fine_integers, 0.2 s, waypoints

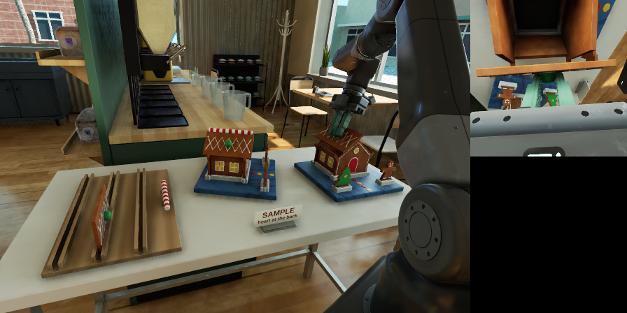R 478 -387 167, -2 44 -90, -97 20 13, 21. Base. Camera 44 390 429, 71 -57 -41, -61 -79 4
47847,-38674,16667,-17556,22190,5383,2053,0,0,0

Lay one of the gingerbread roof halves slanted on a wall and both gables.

48118,-38554,15758,-17555,22190,5389,1563,20,67,3
